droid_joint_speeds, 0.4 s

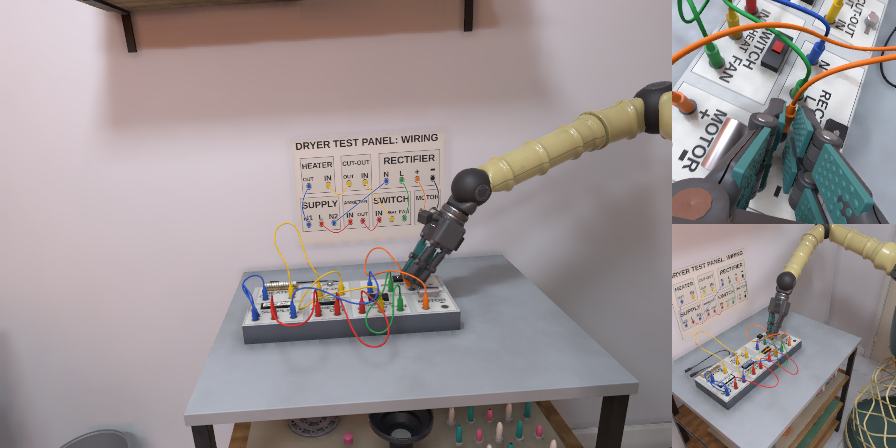R joints 112 60 57 123 -92 -38 8, 684 -170 81, 33 47 -82, 81 -58 0, 10. Torso joints 530. Camera 176 597 499, 66 -68 -30, -73 -68 -6

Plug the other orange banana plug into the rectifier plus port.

[0.10, -0.12, -0.03, -0.05, 0.14, -0.28, 0.00, 1.00, 0.000]
